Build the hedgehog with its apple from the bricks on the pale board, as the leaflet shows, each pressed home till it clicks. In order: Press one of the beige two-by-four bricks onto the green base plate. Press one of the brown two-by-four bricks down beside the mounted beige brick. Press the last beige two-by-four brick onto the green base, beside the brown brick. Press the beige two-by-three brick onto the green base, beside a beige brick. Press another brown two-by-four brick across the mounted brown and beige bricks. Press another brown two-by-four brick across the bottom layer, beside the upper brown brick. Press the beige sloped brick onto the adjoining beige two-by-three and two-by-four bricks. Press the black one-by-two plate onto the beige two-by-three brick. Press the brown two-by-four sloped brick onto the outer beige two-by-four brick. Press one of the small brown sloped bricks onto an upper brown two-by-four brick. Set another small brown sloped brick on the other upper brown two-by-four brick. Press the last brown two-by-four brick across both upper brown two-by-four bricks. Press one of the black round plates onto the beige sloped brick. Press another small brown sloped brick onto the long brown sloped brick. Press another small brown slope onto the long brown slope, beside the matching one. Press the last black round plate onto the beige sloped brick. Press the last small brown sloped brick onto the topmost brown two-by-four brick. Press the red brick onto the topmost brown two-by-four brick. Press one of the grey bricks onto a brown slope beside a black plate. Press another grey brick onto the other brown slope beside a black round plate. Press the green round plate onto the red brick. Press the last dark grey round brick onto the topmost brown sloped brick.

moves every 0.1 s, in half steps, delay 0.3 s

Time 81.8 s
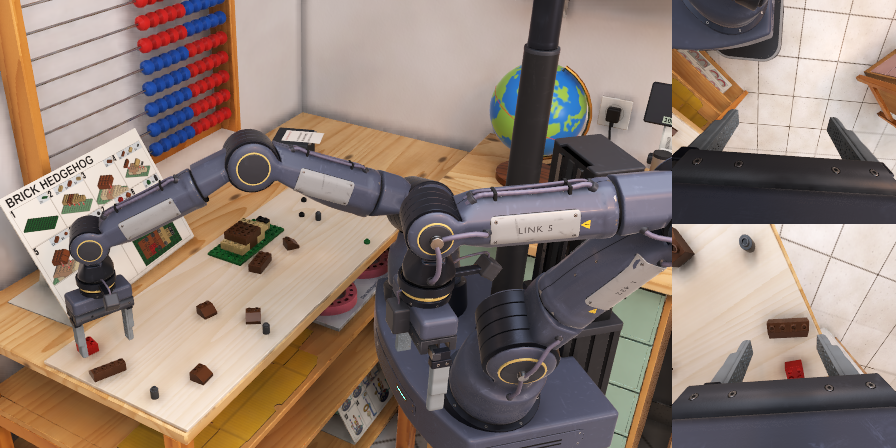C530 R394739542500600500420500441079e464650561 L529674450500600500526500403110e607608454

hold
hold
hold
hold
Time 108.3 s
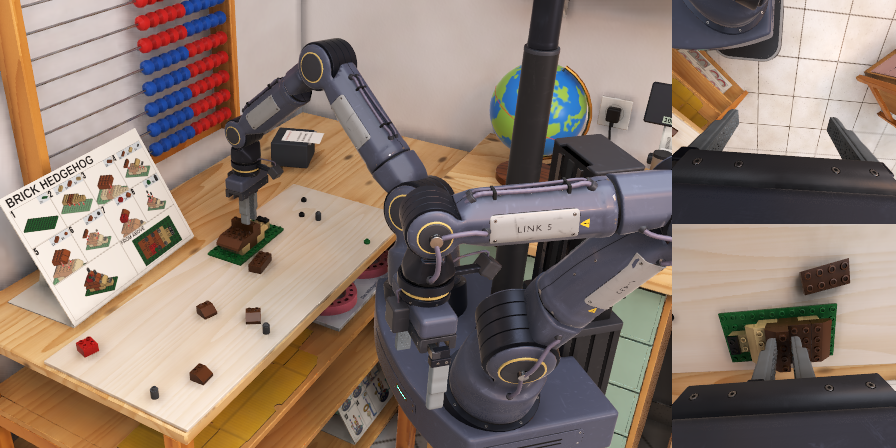C530 R450735660500600500452500412017e497626624 L529674451500600500526500403110e607608454

R532506415500480500540
R527526427500482500540
R520544448500488500533
R512546472
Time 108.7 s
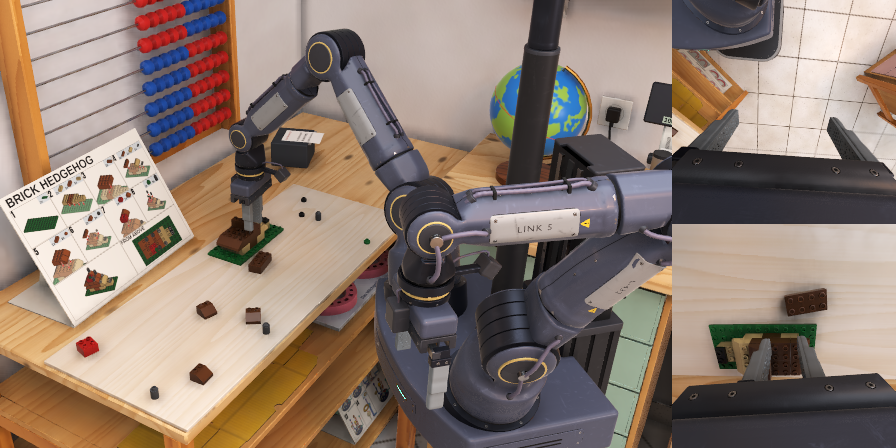C530 R454734647500600500461500408039e501620620 L529674451500600500526500403110e607608454

R506534492499498501500
R501516499
R501504499500500500500
hold
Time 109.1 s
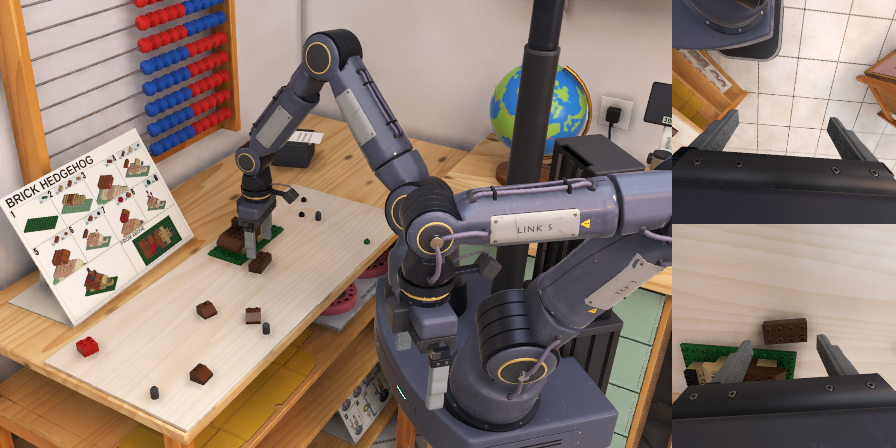C530 R458742638500600500468500405079e499619618 L529674450500600500526500403110e607608454

hold
R501512499
R503526497
R501532499
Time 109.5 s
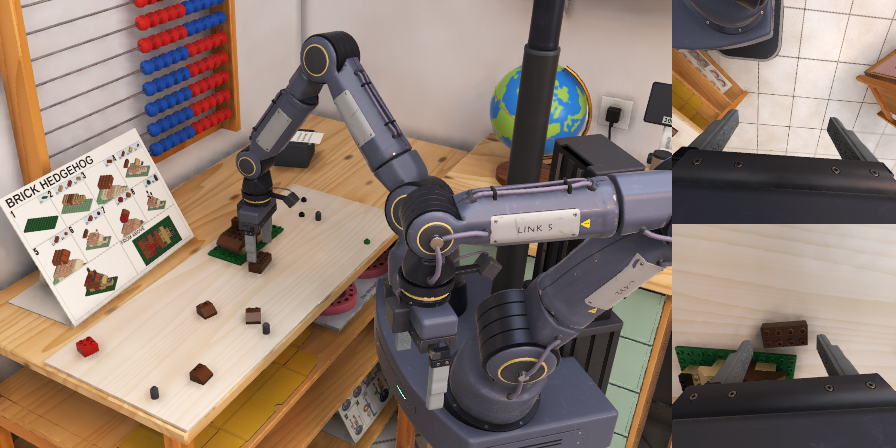C530 R458743638500600500469500405079e498621618 L529674450500600500526500403110e607608454

R501530499
R501520499
R501512499500500500460
R500504500500500500460
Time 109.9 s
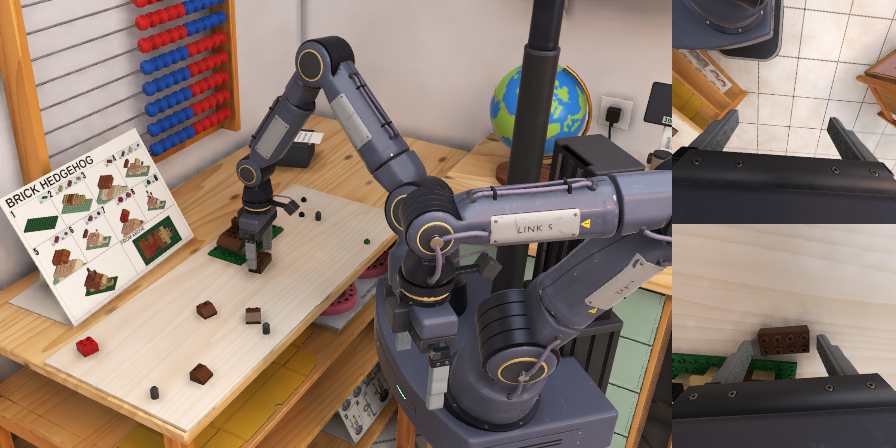C530 R458749638500600500468500405079e496623619 L529674450500600500526500403110e607608454

R501500499500500500460
hold
R503498500500500500460
R501498501500500500490
